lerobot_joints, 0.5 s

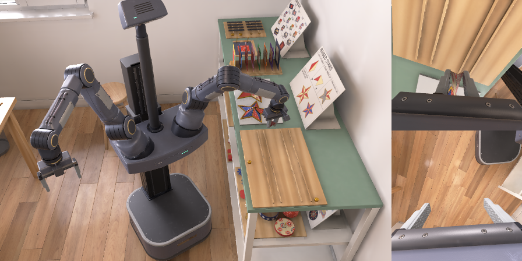R joints 41 -2 -1 86 -15 82 -42, 284 -515 292, 0 0 -100, 0 100 0, 110. L joints -14 45 -85 101 32 59 94, 306 502 98, -15 4 -99, -21 -98 0, 25. Torso joints 536. Base. Camera 1306 -501 1355, -64 36 -68, 51 86 -3
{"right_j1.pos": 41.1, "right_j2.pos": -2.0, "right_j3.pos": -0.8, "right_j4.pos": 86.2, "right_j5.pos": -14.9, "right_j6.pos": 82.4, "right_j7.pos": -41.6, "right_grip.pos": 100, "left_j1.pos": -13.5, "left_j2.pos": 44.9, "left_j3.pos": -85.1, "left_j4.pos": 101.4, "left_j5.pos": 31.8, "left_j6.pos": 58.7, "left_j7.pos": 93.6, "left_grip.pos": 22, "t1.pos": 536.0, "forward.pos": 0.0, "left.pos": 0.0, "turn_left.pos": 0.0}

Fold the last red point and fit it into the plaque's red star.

{"right_j1.pos": 41.0, "right_j2.pos": -2.0, "right_j3.pos": -0.7, "right_j4.pos": 86.0, "right_j5.pos": -15.0, "right_j6.pos": 82.6, "right_j7.pos": -41.6, "right_grip.pos": 100, "left_j1.pos": 3.7, "left_j2.pos": 36.1, "left_j3.pos": -92.8, "left_j4.pos": 108.8, "left_j5.pos": 41.5, "left_j6.pos": 58.1, "left_j7.pos": 102.6, "left_grip.pos": 17, "t1.pos": 535.1, "forward.pos": 0.0, "left.pos": -0.1, "turn_left.pos": 0.0}
